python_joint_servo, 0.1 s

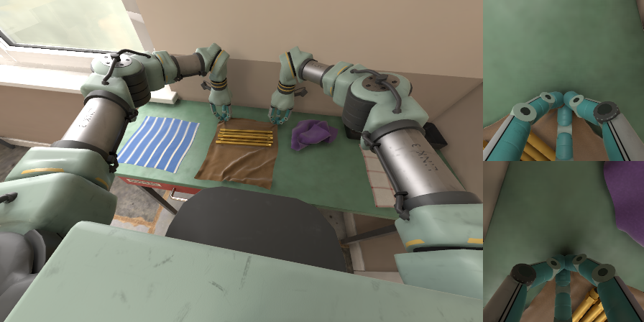R joints 91 2 -108 41 -104 92 10, 653 -49 759, 3 1 -100, -100 -2 -3, 0, tips 0 -5 148, 5 4 147, -9 4 148. L joints 91 23 -104 61 -111 92 11, 637 189 758, 3 0 -100, 100 1 3, 3, tips 0 9 149, 6 -4 149, -11 -5 149. Torso joints 222. Base. Head 10 56. Camera 97 13 1245, 55 10 -83, 17 -99 0
right.servo_j([1.587, 0.026, -1.880, 0.714, -1.817, 1.608, 0.167])
right.gripper.move(0.000)
right.move_thumb(0.000, -0.005, 0.148)
right.move_index(0.005, 0.004, 0.147)
right.move_middle(-0.009, 0.004, 0.148)
left.servo_j([1.590, 0.396, -1.811, 1.059, -1.939, 1.605, 0.187])
left.gripper.move(0.003)
left.move_thumb(0.000, 0.009, 0.149)
left.move_index(0.006, -0.004, 0.149)
left.move_middle(-0.011, -0.005, 0.149)
torso.move(0.222)
base.move(0.000, 0.000, 0.000)
head.move(0.173, 0.976)

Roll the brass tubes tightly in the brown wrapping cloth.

right.servo_j([1.586, 0.026, -1.880, 0.712, -1.817, 1.608, 0.165])
right.gripper.move(0.049)
right.move_thumb(0.000, 0.028, 0.123)
right.move_index(-0.030, -0.018, 0.111)
right.move_middle(0.030, -0.018, 0.111)
left.servo_j([1.587, 0.399, -1.812, 1.067, -1.941, 1.603, 0.193])
left.gripper.move(0.019)
left.move_thumb(0.000, -0.017, 0.132)
left.move_index(-0.024, 0.014, 0.123)
left.move_middle(0.020, 0.012, 0.124)
